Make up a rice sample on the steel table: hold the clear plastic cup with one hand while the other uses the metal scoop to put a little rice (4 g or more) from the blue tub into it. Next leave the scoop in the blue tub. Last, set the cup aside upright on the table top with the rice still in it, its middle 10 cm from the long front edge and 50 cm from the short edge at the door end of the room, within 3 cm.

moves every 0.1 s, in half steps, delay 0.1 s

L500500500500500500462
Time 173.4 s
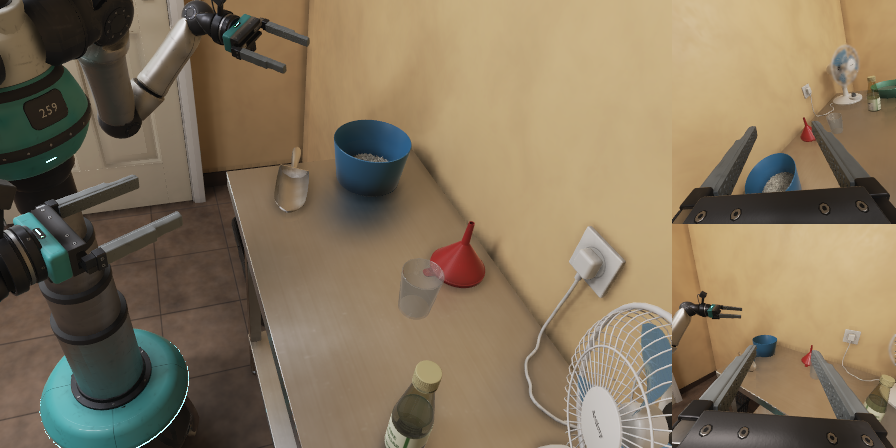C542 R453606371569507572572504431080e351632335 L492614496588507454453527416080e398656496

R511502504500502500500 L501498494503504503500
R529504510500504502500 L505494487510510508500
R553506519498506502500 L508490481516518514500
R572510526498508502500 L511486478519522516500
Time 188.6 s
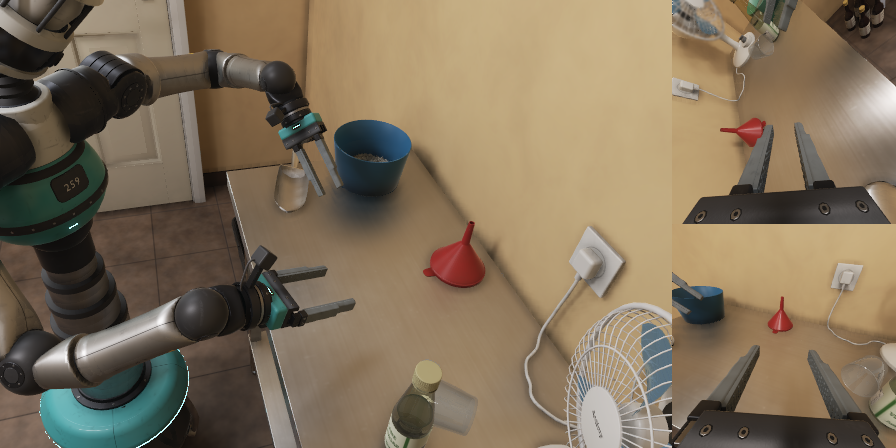C542 R511662383580532551554500416080e401671351 L514660442552562441424565501030e445637532

R468508458497498503500 L517506450496500479500e525484487
R474506468 L515504460495500483500e522544474
R476506468498500502500 L515504460497500485500
R473508464497500503500 L515506456497500483500
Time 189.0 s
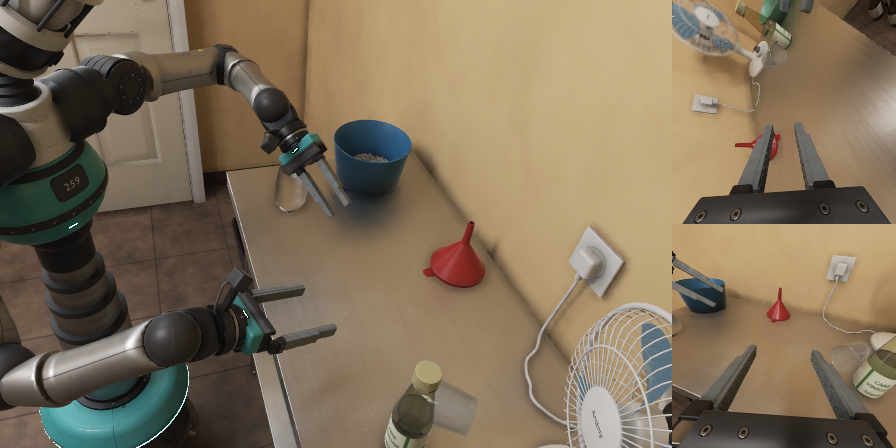C542 R504664375579535551554500416080e395671347 L517662432560552440434575500030e450641527

R460512449497498505500 L523508439497500475500
R445514431497498505500 L532510419495498466500e516618414
R439516420497498505500 L532510405494498462500
R437516421497498505500 L533512405494498462500
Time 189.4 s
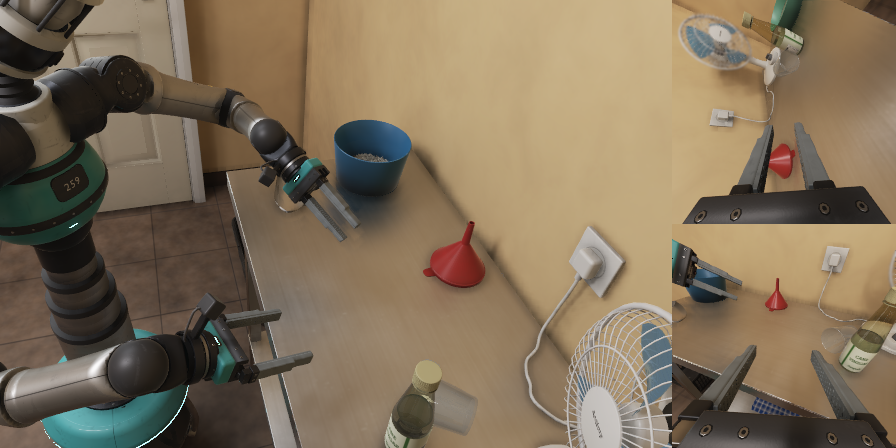C542 R493667361577539551555500417080e386670341 L522664415570536438452588497030e453664511

R440516424496498507500 L534510407494498462500
R447514432496500507500 L532510407496498462500
R460510447497500503500 L532512405497500465500
R473508466498500502500 L533516403501502467500e495536399
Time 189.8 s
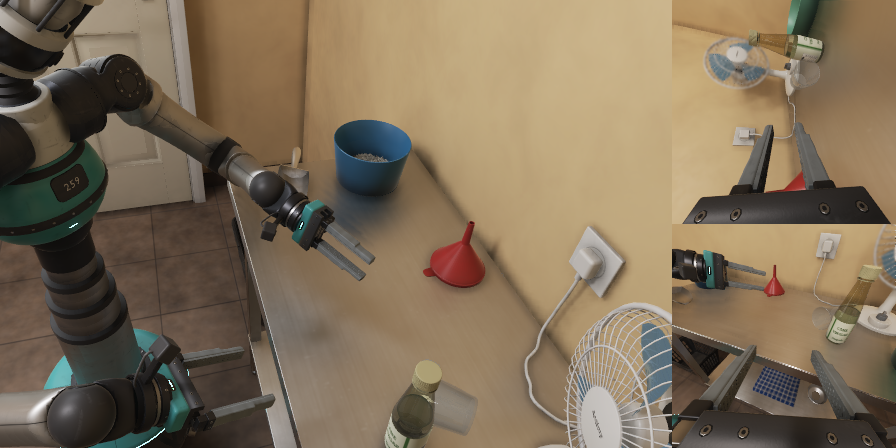C542 R482669347575543550555500417080e376668336 L528666395577514437477597493030e451679488

R485504483 L535520401507506477500e512510406
L537524402513508486500e530486416
L539528404519510496500
L537530412524512503500
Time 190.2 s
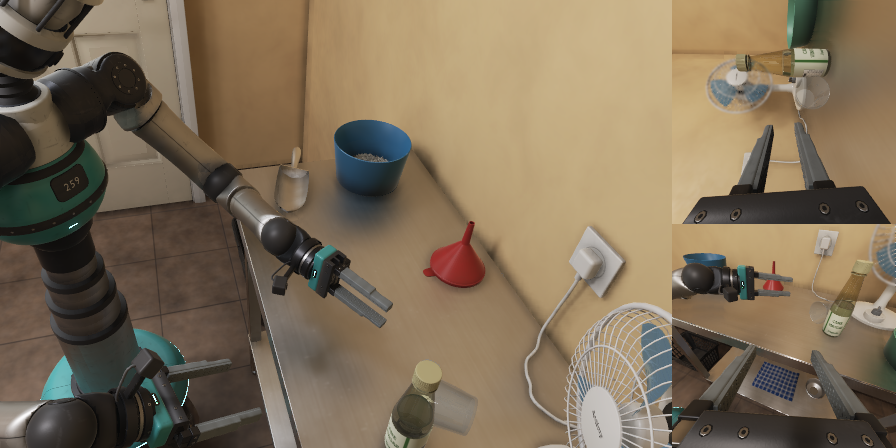C542 R480670345575544550555500417080e375668335 L535670373574510434489599503030e457677469

L530522435520510504500
L521516459513506505500
L512510482507504504500
hold
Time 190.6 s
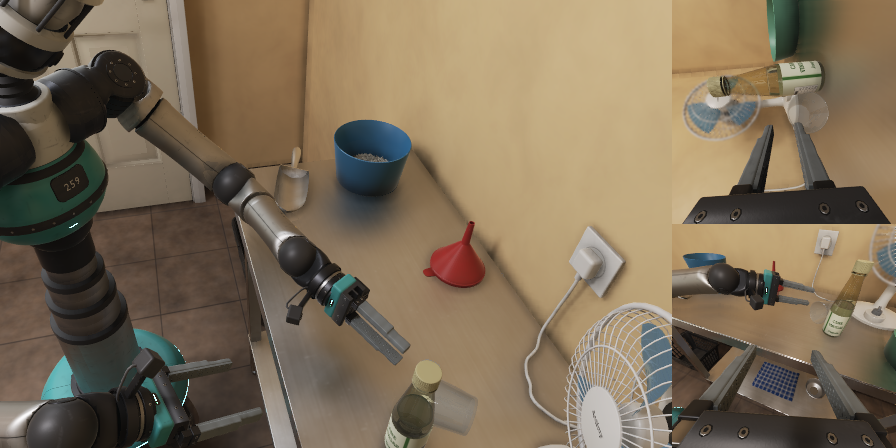C542 R480670345575544550555500417080e375668335 L540673362570518431488598514030e463669460

R500500500
hold
hold
hold
L510506490500500502500
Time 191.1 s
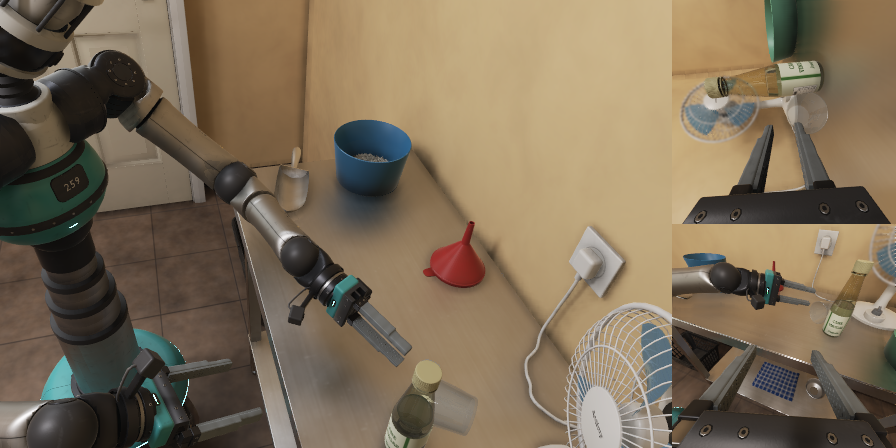C542 R480670345575544550555500417080e375668335 L540674362570519431488598514030e463669461

L521510476498500502500
L527512467496500501500
L529514467496500501500
L527510471496500501500
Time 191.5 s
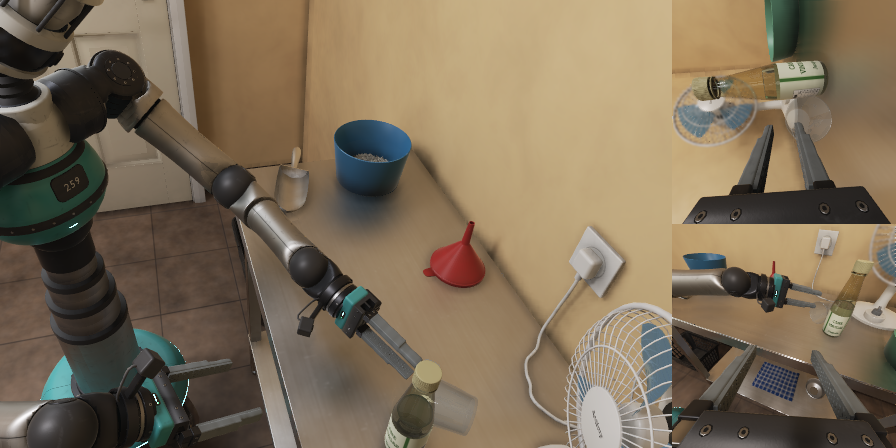C542 R480670345575544550555500417080e375668335 L545676356570518431486598512030e463666452

L524508474
L521506480
L516504483
L508502490
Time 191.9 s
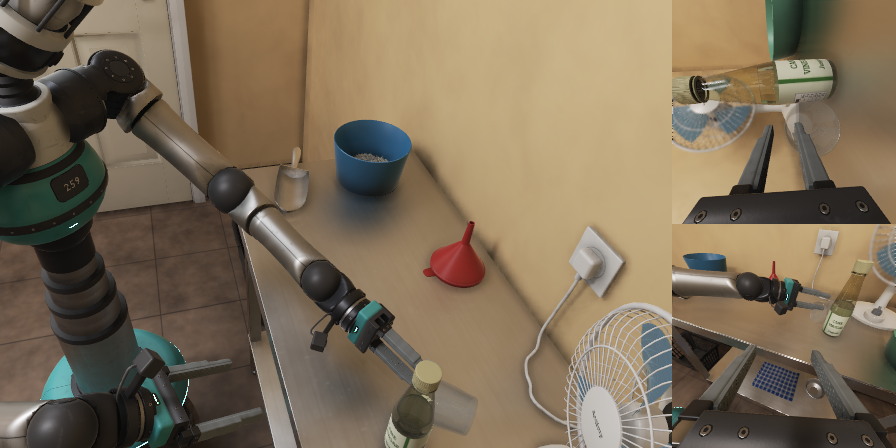C542 R480670345575544550555500417080e375668335 L550678351570518430486598511030e463660443

hold
hold
L502500500500500500470
hold
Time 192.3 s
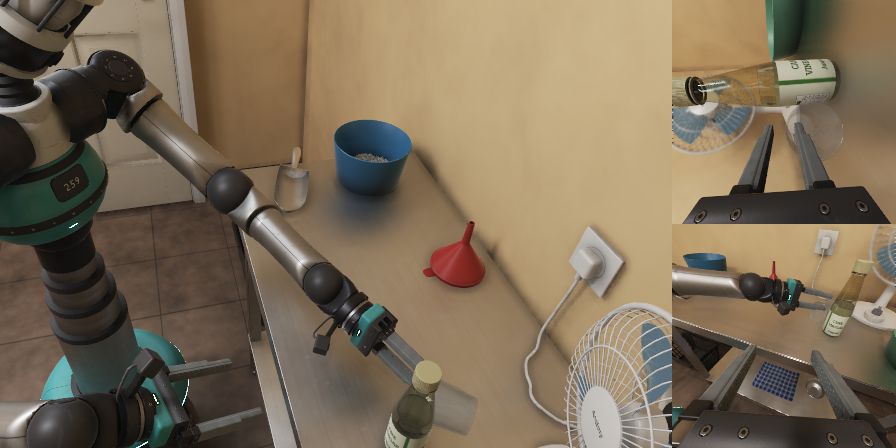C542 R480670345575544550555500417080e375668335 L550678351570518431486598511026e463660442

L500500500
hold
hold
hold
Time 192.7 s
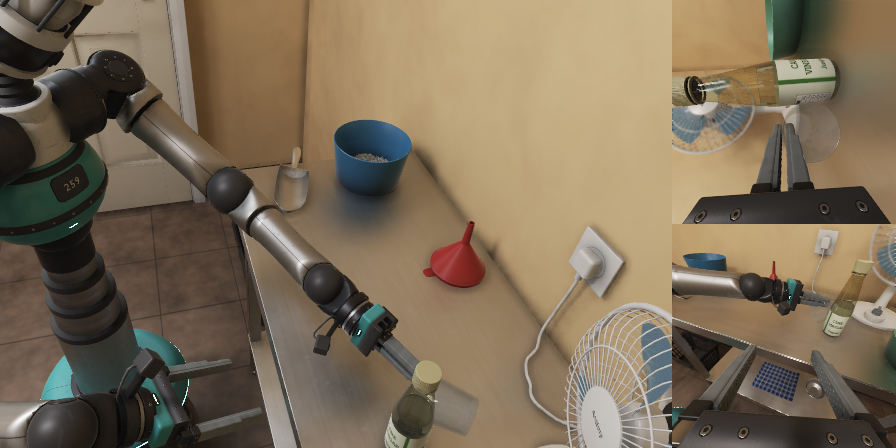C542 R480670345575544550555500417080e375668335 L550678351570518430486598511005e463660442

hold
hold
R504502509500498502500 L490484510
R510502522500496502500 L480468524e513516554
R515504536498494502500 L474458537501500506500e520510570
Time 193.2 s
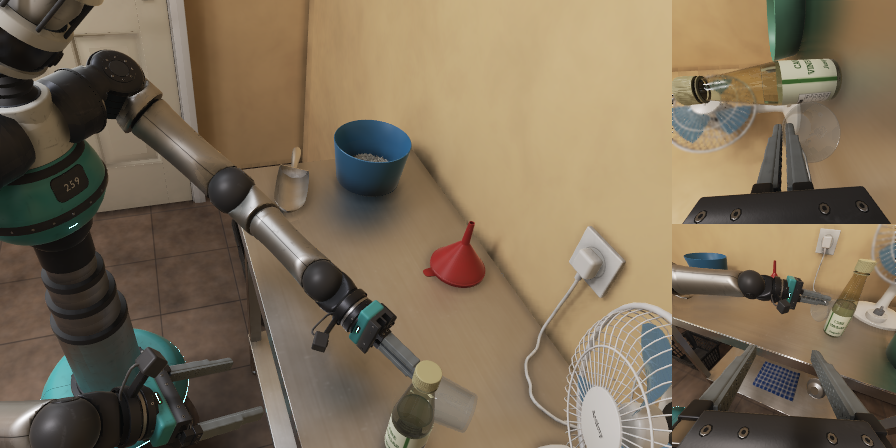C542 R481670347574544551557500418080e376668335 L548674353570518431486598511005e465662448

R517504545497494503500 L472460543501498513500e520502570
R522506552495494505500 L477470550503496523500
R524506560495492503500 L484480558504492531500
R526506563495492503500 L487484561505492536500
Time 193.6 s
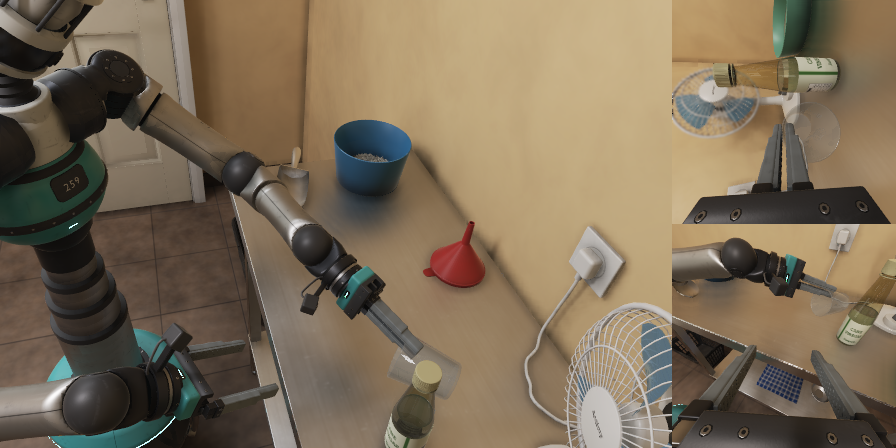C542 R486671358570548553561499421080e382668337 L544668364569530434470595512005e469660462

R524508562497492503500 L488484559504490538500
R526508563497492503500 L488484559504490538500
R526508563495492505500 L485486560504490538500
R526508563495492505500 L485488560505492536500
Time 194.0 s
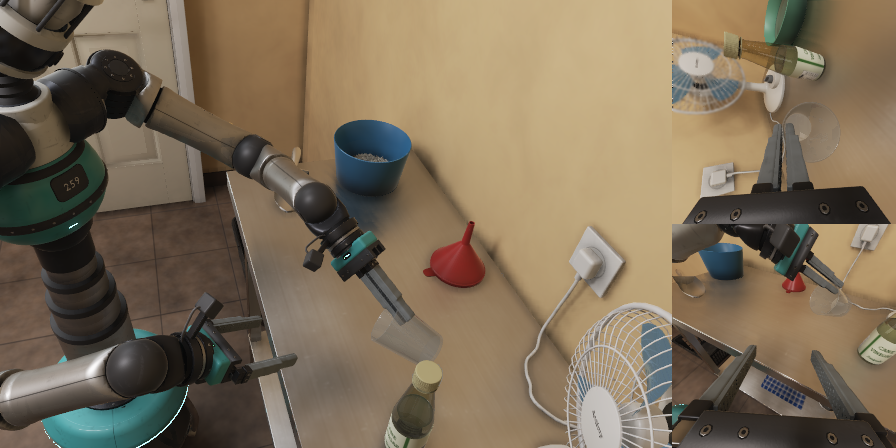C542 R491673371565551556566499425080e390669341 L541665377563550440445583512005e472656469

R524508562495492505500 L487490561506492538500e515468528
R524508562497492503500 L487494561506490538500e513468525
R526506563497492503500 L487498563504490538500
R526506563495492503500 L486502565505490536500
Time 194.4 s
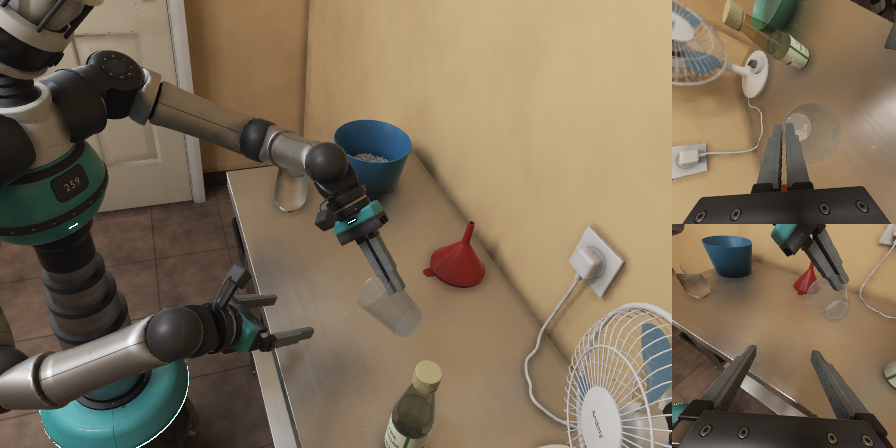C542 R497675385560555558570499429080e399668346 L538664391550568447424564510005e475650475

R526508563495492505500 L488506567505490536500
R524508560495492505500 L488510565505490536500
R524506562495492503500 L486514567504490538500
R524508562497492503500 L486516567504490538500
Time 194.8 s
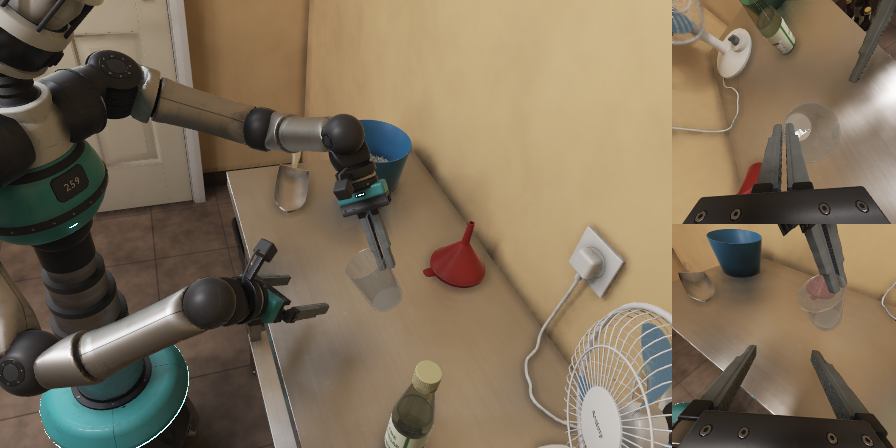C542 R502676398554559560575499433080e408666353 L535666405534581453409541505005e476647480

R526508563497492503500 L486514567505490536500
R526508561495492505500 L486512567505492536500
R524506558495492503500 L486512567504490538500
R520504551497494503500 L486514567504490538500
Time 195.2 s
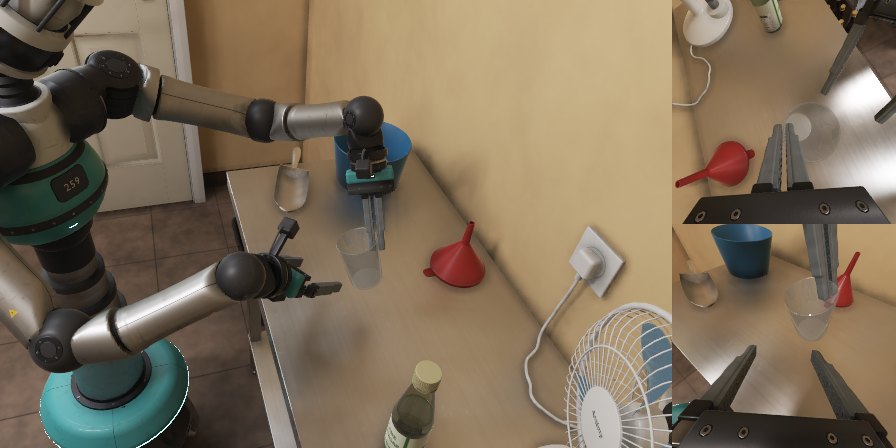C542 R508678411549562561579500438080e417663361 L533669420514589457401515499005e476644483

R516504540497494503500 L485512562505492536500
R512502529 L487508552504494529500
R508502520498498500500 L492506539504494521500
R504502511 L496504520504496511500
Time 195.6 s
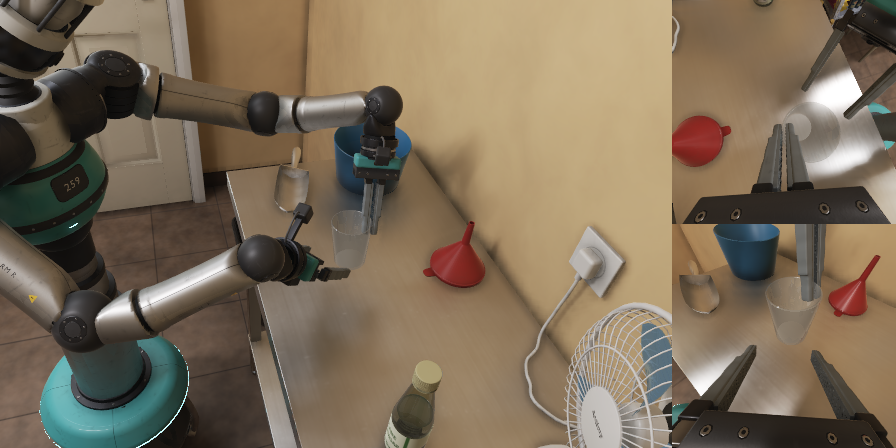C542 R511679418546564562580500441080e421661366 L530671431496591460401493493005e477641484

L499500506
hold
hold
L500514500
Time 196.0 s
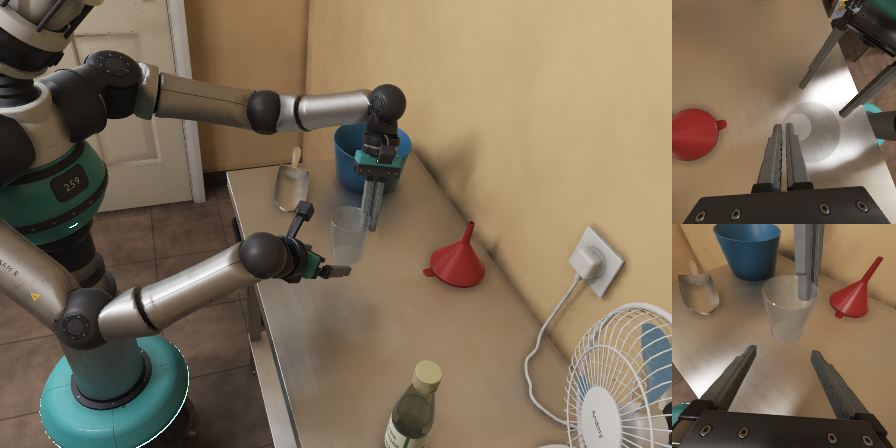C542 R511679419546564562580500441080e421661366 L530671432495592461401491493005e477640484

L500528498502500500500
L500534498504500501500
L498528498504500499529
L498518498
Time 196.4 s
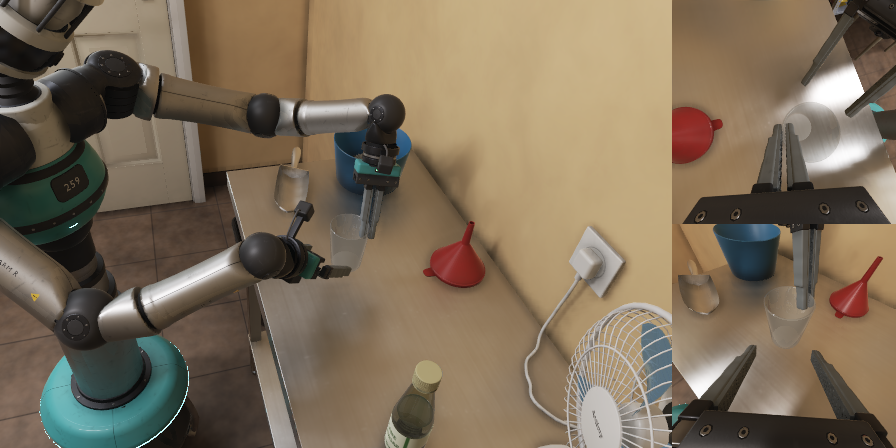C542 R511679419546564562580500441080e421661366 L530677431495593463401491492010e476643483

L500506500500500500500
hold
hold
hold
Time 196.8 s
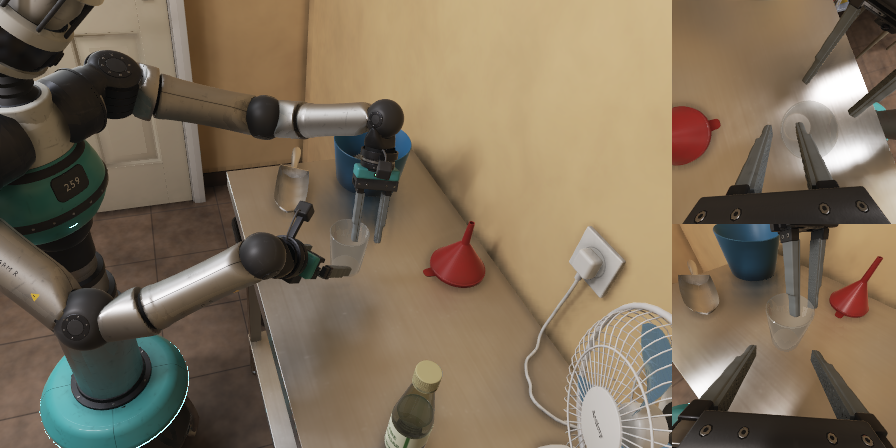C542 R511679419546564562580500441080e421661366 L530678431495593463401491492034e476643484

L500496500
L500480500
L500460502500500500508
L492448517498502498500
L482446537498502498500e494476546
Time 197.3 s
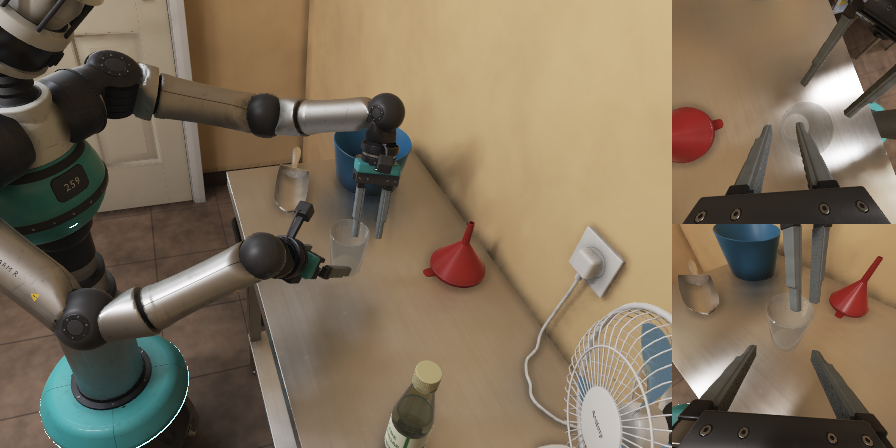C542 R511679419546564562580500441080e421661366 L530672432495593463401492493042e477641484

L468464563497502495500e481486582
L459486579495504495500e465502599
L455498587493506494500
L455498589493506494500
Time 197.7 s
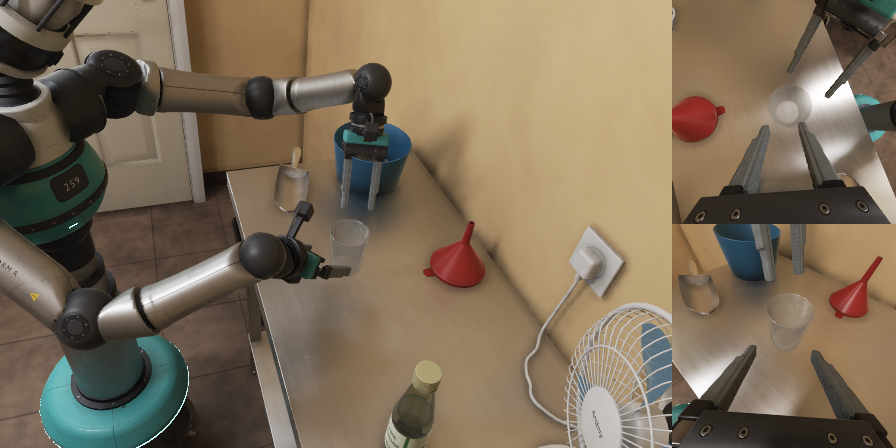C542 R511679419546564562580500441080e421661366 L523666446498592460400496495042e470640504

L454500590495506495500
L455504589495504497500
L458508581493504496500
L459512577495504495500
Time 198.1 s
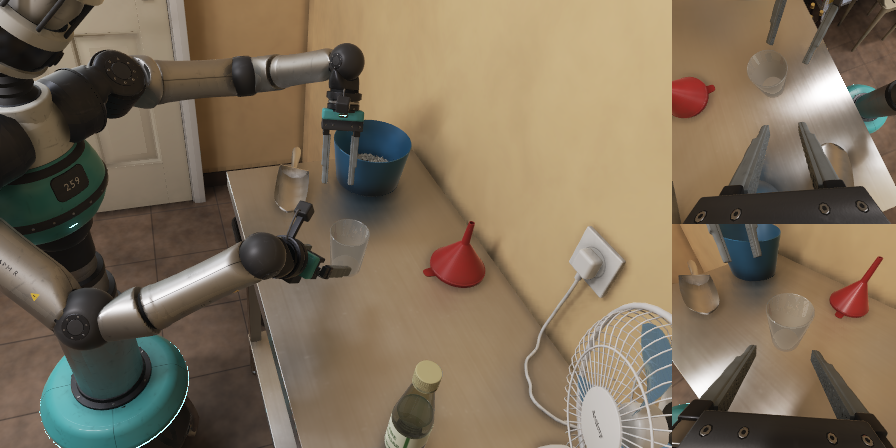C542 R511679419546564562580500441080e421661366 L513666465500590456400500499042e456634524

L463514570495506495500e422378567
L464516564495506497500
L467520571495502497500
L463524578495502495500
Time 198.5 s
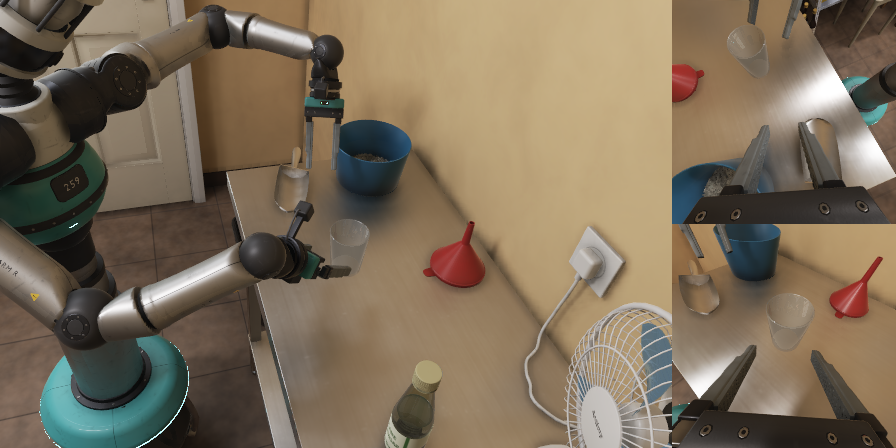C542 R511679419546564562580500441080e421661366 L505669480502588453400503503042e441609534

L460526582493504492500
L461528580493504492500
L464526572495504495500
L472520553498504498500
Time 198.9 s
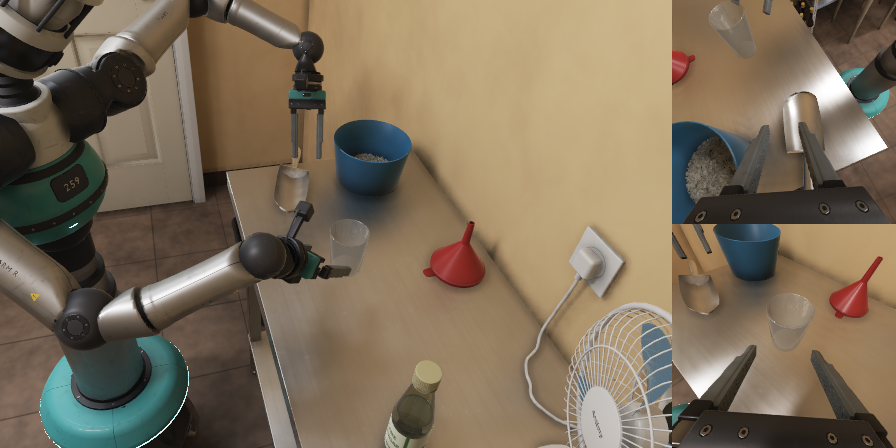C542 R511679419546564562580500441080e421661366 L497675497505586449400509504042e430602537

L480512535498504498500
L490506516
L497502505
L500502500
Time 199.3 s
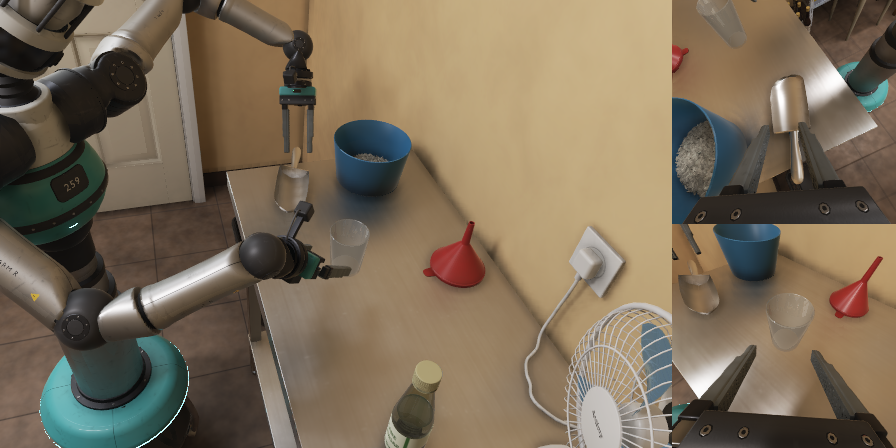C542 R511679419546564562580500441080e421661366 L494677504505585448401510506042e428602538

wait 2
R502500502
R513508515
R525516528
R532520540500502502500
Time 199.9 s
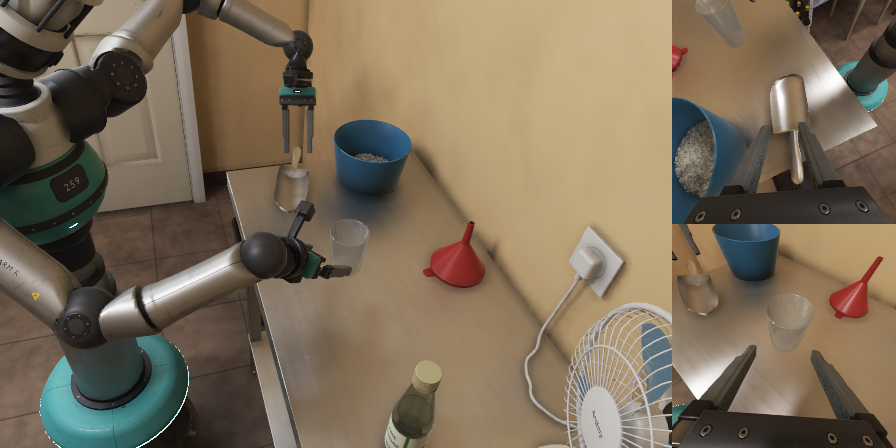C542 R513680421546564562580500441080e423660369 L494677504505585448401510507042e428602538

R536520540
R531520537500502500500
R525518534
R522514529
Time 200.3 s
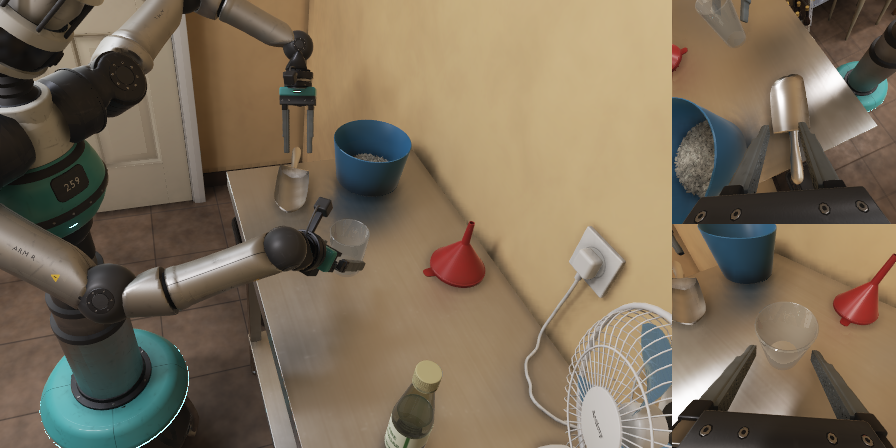C542 R520685429546564561580500440080e428657378 L494678504505585448401510507042e428602538

R519512525
R511506515
hold
hold
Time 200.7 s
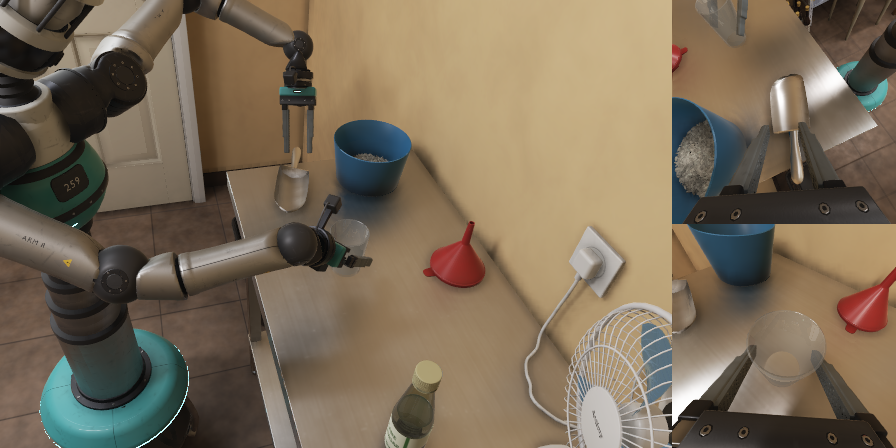C542 R523687433546564561580500440080e430654382 L494678504505585448401510507042e428602538

R500502498500500500494
hold
R500500500500500500494
R500498500500500500494
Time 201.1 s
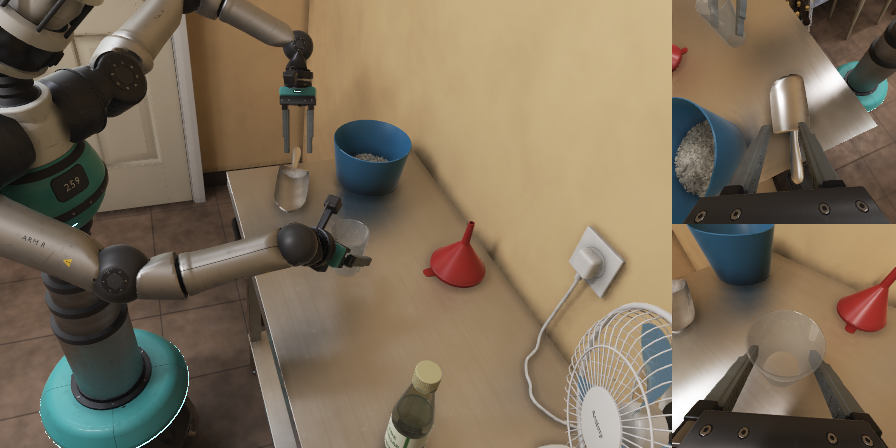C542 R523687433546564561580500440071e430654382 L494677504505585448401510507042e428602538

R500500500500500500494
hold
R500500500500500500494
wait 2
R501484496500506500500 L492508517499496504500
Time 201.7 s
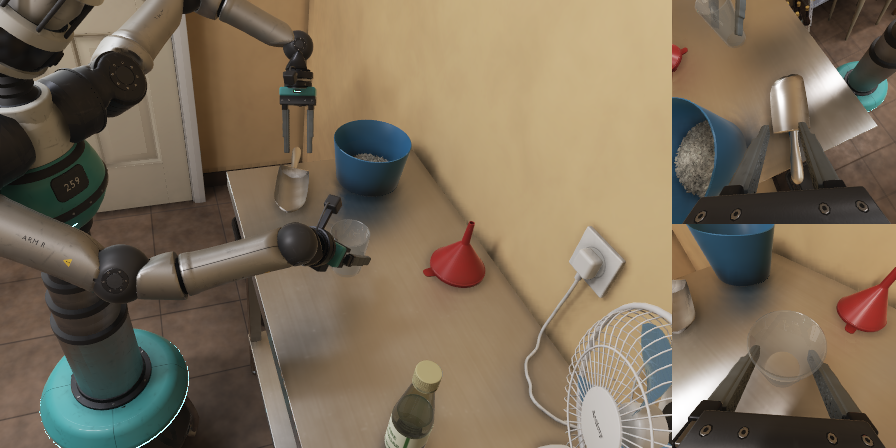C542 R523687433546564561580500440070e430654382 L494677504505585448401510507042e428602538

R504466491500512500500e498498479 L485518532501494506500
R509456475500518500500e498494473 L488536528
R513456458500520500500e498492471 L495552515500498502500
R518474443500522500500e494496470 L500556502
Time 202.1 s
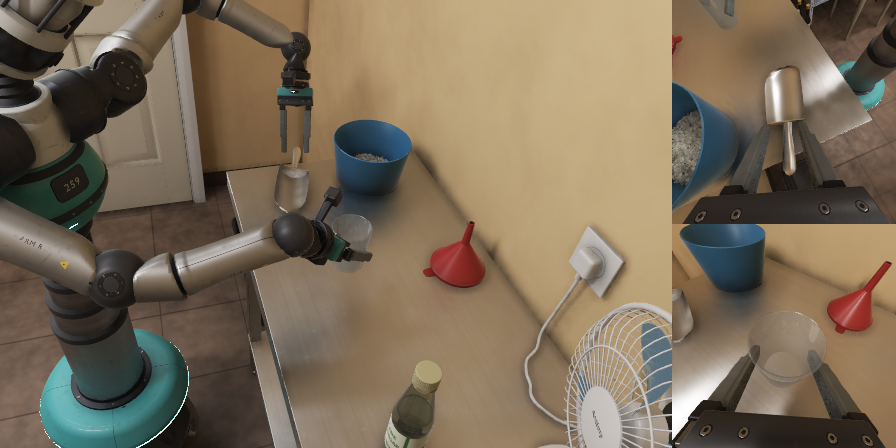C542 R524680429552565556573500432070e429653377 L492683509504585448400507504042e429604538

R519496439500520500500 L501548496
R515508448500516500500 L501536488
R510510463500512500500 L499526485
R505506485 L498514489
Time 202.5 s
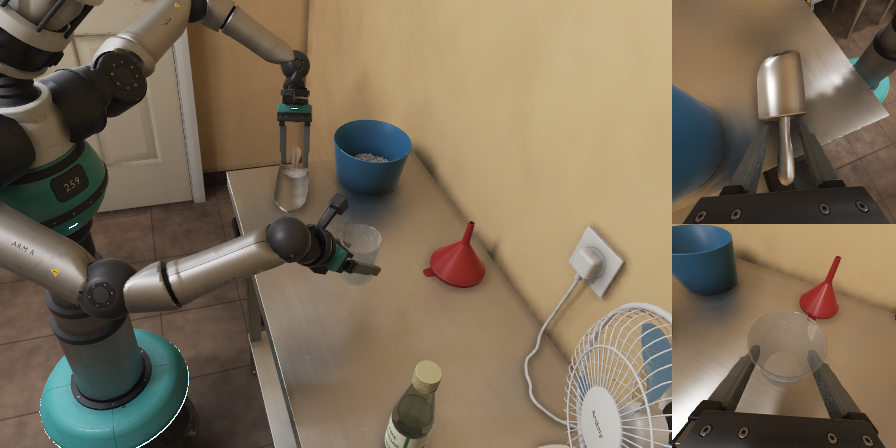C542 R528679418559565549563500423070e428654373 L492693507504585448400507504042e432607538

hold
R500500500500502500500
L500498500500500500460
L500498500500500500460
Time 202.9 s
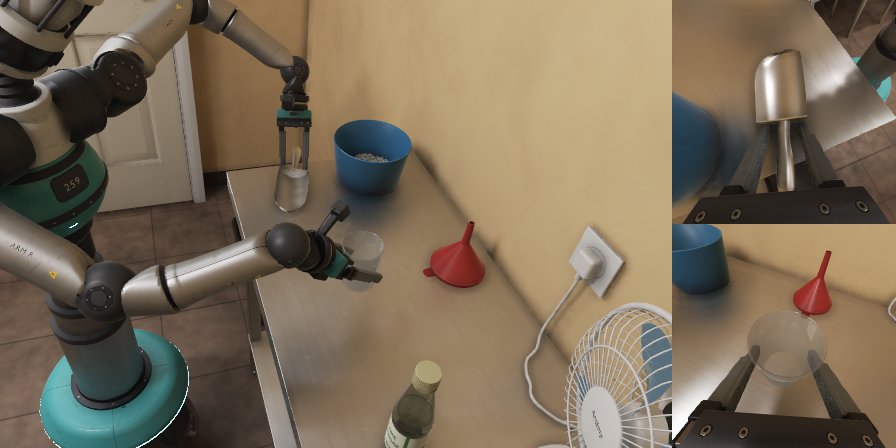C542 R528679416560564547562500421070e428654373 L492694506504585448400507503042e432607538

L500500500500500500460
hold
hold
hold
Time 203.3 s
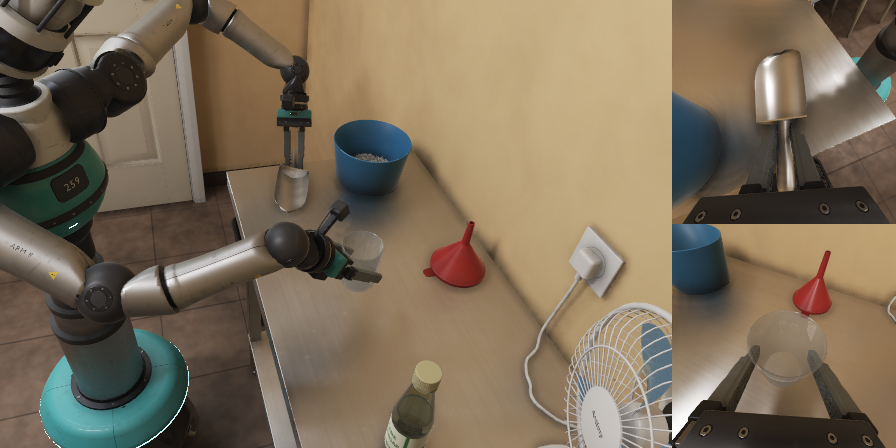C542 R528679416560565547562500421070e428654373 L492694506504585448400507503017e432607538

hold
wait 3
L500480490
L500456480
L499428475500494498500
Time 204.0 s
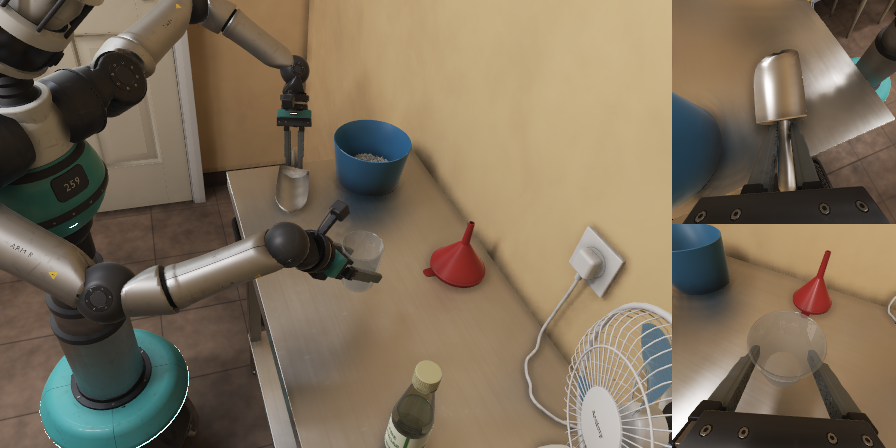C542 R528679416560565547562500421070e428654373 L492691505504585448400507503017e430605538

L500410473501488496500
L502398472501484494500
L503394474501484494500
L510394484504482493500e457458491
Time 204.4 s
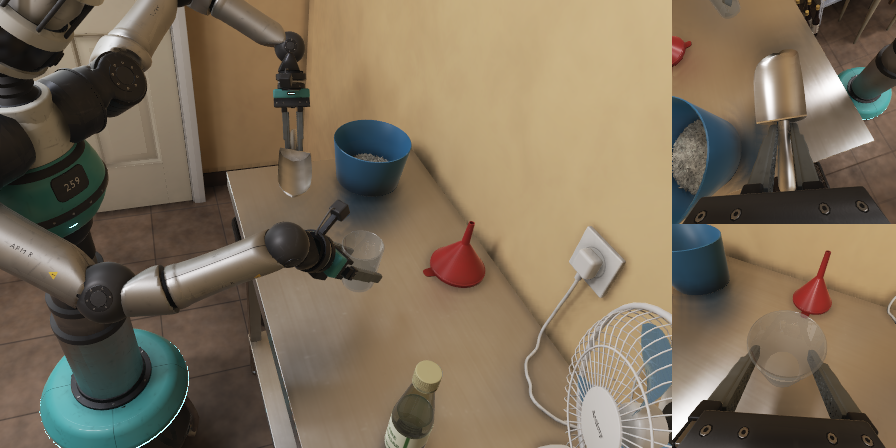C542 R528679416560564547562500421070e428654373 L492671499512586450401510494017e421594536

L519400498504480493500e464478496
L538426533502480492500e485498501
L555454567502480492500
L566476585502482492500
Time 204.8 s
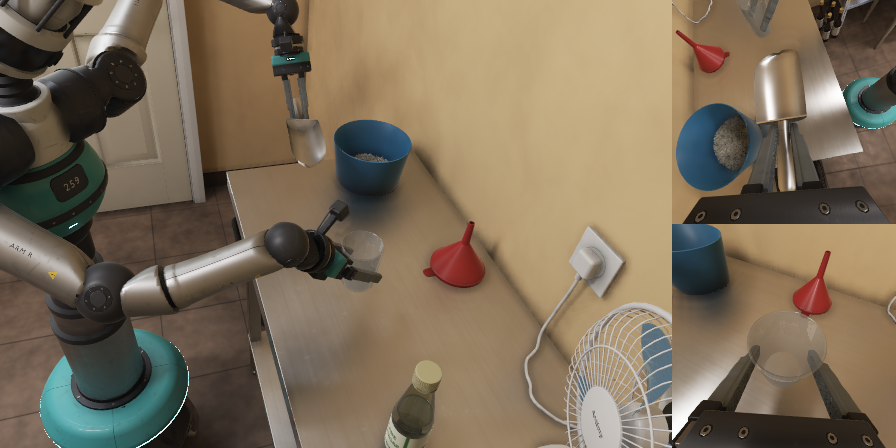C542 R528679416560564547562500421070e428654373 L498653503524586455403516480017e418592536

L567488590502484492500
L567494590501486494500
L566492592503484495500
L563492589504484493500
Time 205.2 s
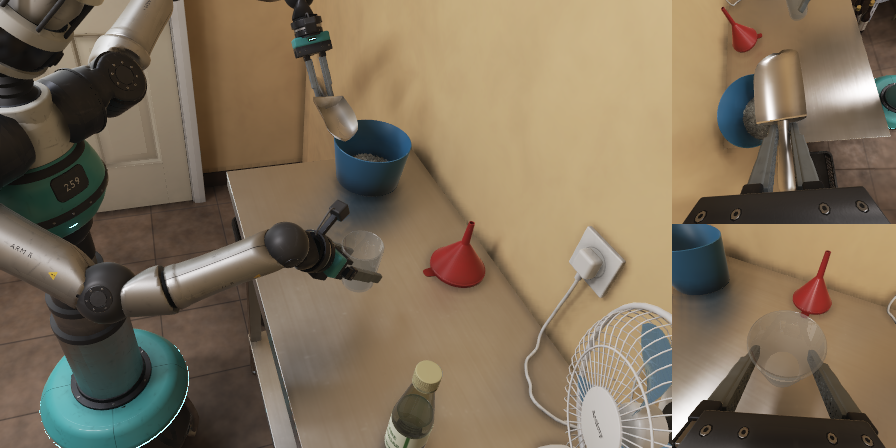C542 R528679416560565547562500421070e428654373 L512650522532585459407520469017e428598536

L558492582504486493500
L546496565503490495500
L533498546503492497500
L518498522
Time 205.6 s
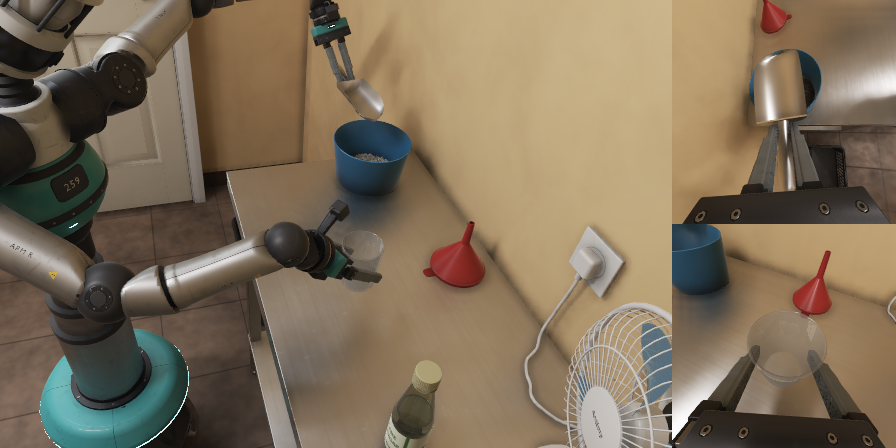C542 R528679416560565547562500421070e428654373 L523649537539585464411525461017e438605535

hold
hold
hold
L505498505502508500500
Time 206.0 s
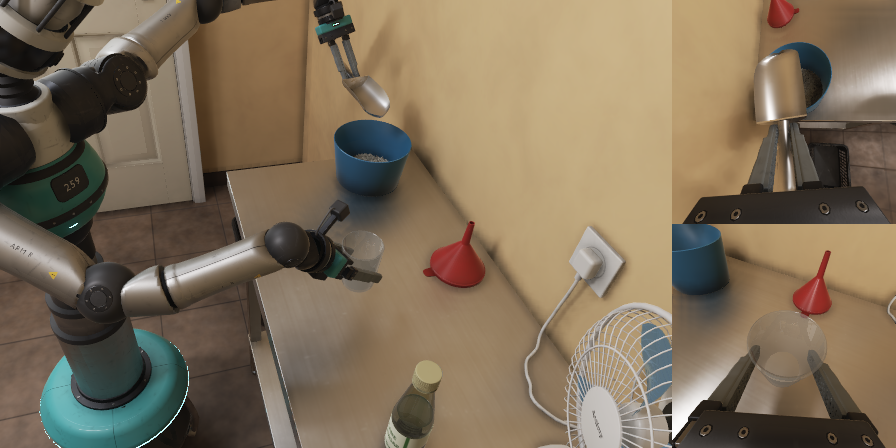C542 R528679416560565547562500421070e428654373 L525649539540585465412525461017e439605534

L508498512504514501500
L507506508513512505500
L502506500525506507500
L501502494535502509500
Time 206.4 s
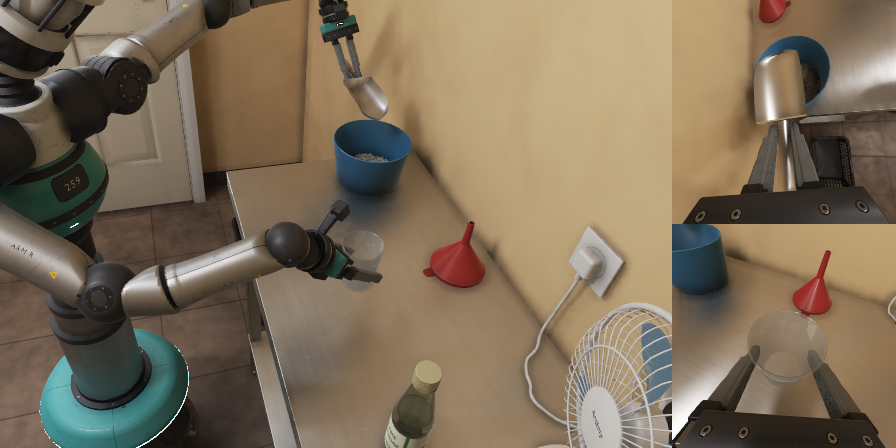C542 R528679417560565547562500421070e428654373 L526649540535589471408526470017e443605532

R500500498 L501504494535502509500e497454485
L503504495535502509500
L501502494535502509500
L502502492535502509500
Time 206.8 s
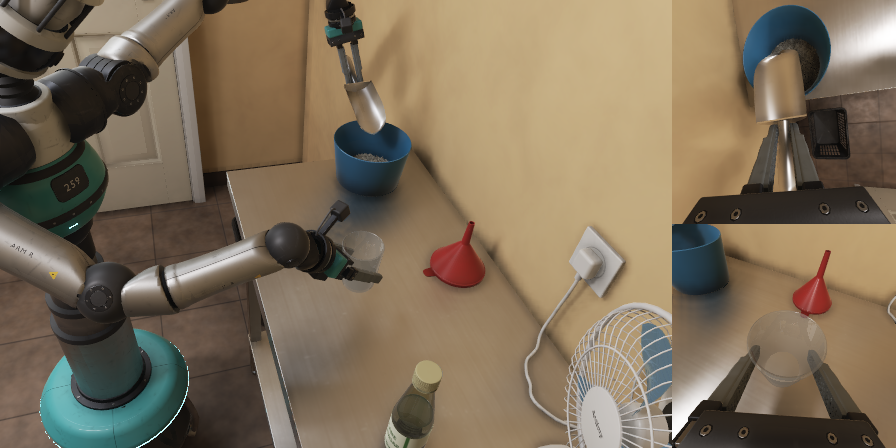C542 R528679416560565547562500421070e428654373 L527650539528596496406526479017e444595528

L502504492535502509500
L504508489535502509500
L508514481535502509500
L509518475535502509500
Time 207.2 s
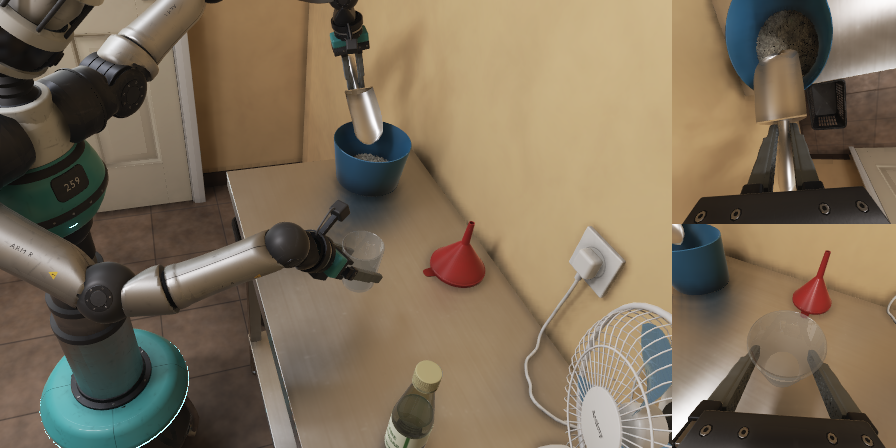C542 R528679416560565547562500421070e428654373 L528652536521595522404524487017e448588520

L510520471535504509500
L510522471533504509500
L510524471530504511500
L509532475525502509500
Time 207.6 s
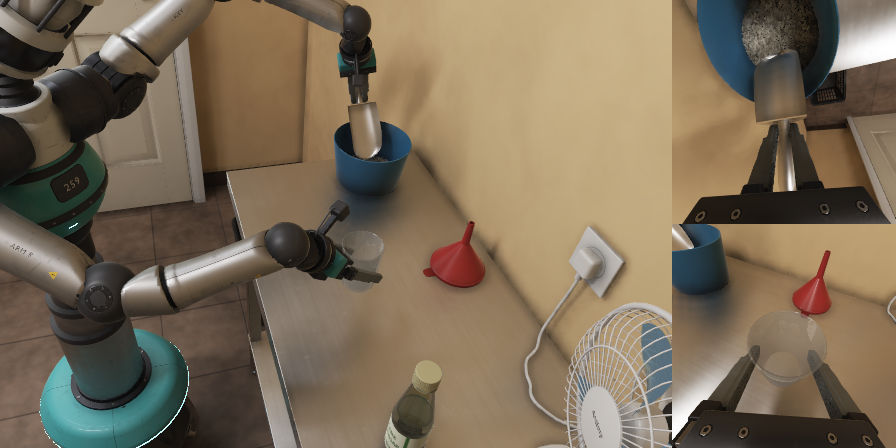C542 R528679416560565547562500421070e428654373 L530656530515588544402520495017e456584508

L509538477517500506500
L506538481500500498500
L505530485483500492500
L505530487470500489500
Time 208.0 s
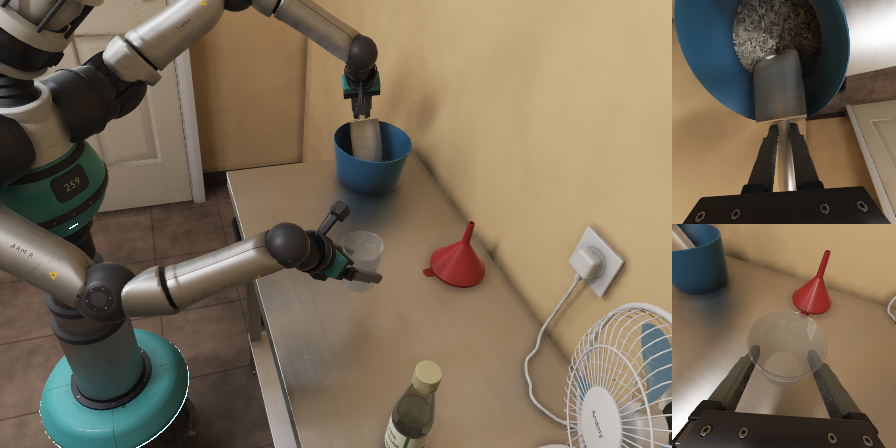C542 R528679416560564547562500421070e428654373 L531664526516587546402520496017e460586505

L505530485466500489500
L506532483464500486500
L508530483464500488500
L505520487465496493500
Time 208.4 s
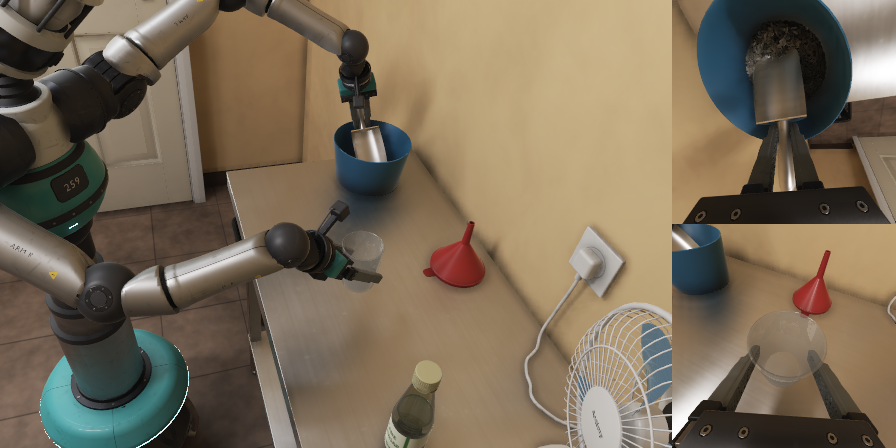C542 R528679416560564547562500421070e428654373 L533670523524595522404526489017e455592516

L504506493464494494500e484530536
L502490502462494494500
L498478512462494494500
L495474515464496494500
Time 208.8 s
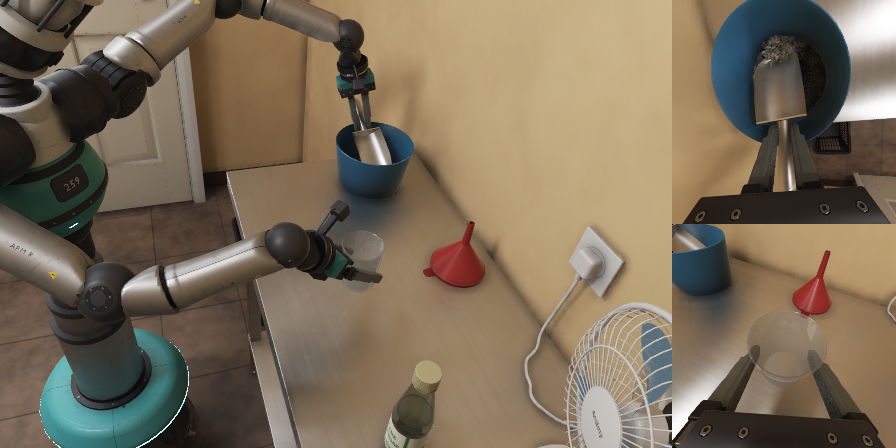C542 R528679416560565547562500421070e428654373 L533669523526596497406525478017e450599525

L495472515465498493500
L495478513465498491500
L496484509466500489500
L497486505466500487500
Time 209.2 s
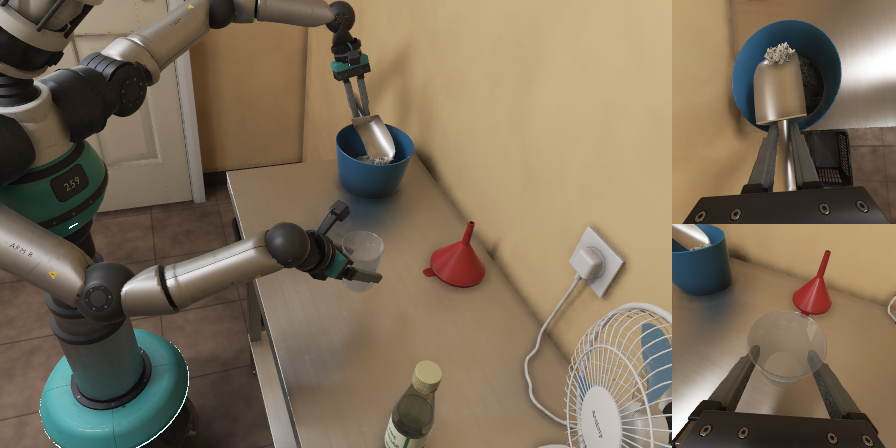C542 R528679416560565547562500421070e428654373 L532665526533591473408524470017e445608531

L499484506466500485500
L498480508466500487500
L497478505466500487500
L499478487468504487500
